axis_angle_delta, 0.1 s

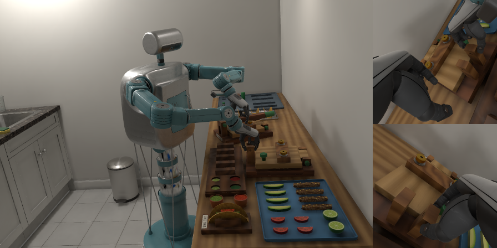R 568 -113 113, -7 16 -98, 93 36 -1, 17, tips 15 24 124, 15 68 125, 7 45 62. L 476 8 201, -2 0 -100, -100 8 2, 29, tips 15 -16 125, 15 -77 125, 7 -44 74. Base. Camera 1092 -1466 734, -51 80 -31, 86 50 -11

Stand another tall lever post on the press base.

right position: 0.0 0.0 0.0; gripper: 0.3; thumb: 0.0 0.2 0.0; index: 0.0 -0.2 -0.1; middle: 0.0 0.0 0.1
left position: 0.0 0.0 0.0; thumb: 0.0 0.0 0.0; index: 0.0 0.0 0.0; middle: 0.0 0.0 0.0
base: 0.0 0.0 0.0
